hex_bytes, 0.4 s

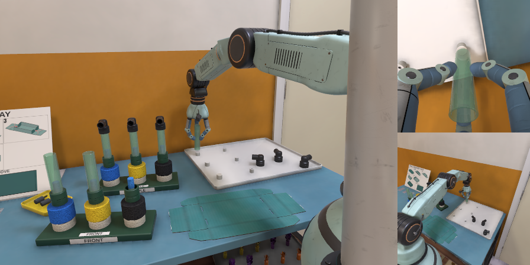R -17 314 1014, -5 99 10, -89 -9 45, 19, tips 0 -18 146, 15 9 145, -15 9 146. Base. Camera 406, -1 28 96, 100 3 0

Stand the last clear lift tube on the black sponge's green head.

94C6E64A3800800800F868008217EF7DF7F07F081B7EE7E5800800800
